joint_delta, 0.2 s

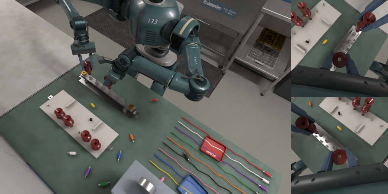R joints 104 54 -101 126 -92 57 20, 422 -107 150, 29 40 -87, 81 -59 -1, 36. L joints 90 40 -85 120 -96 65 17, 419 30 150, 22 -45 -87, -90 -44 0, 35. Torso joints 381. Base. Camera 780 478 834, -49 -29 -82, -61 78 9

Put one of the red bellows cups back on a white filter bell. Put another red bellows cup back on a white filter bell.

R492499496501488495505464 L491501495500489494499465 B500500500
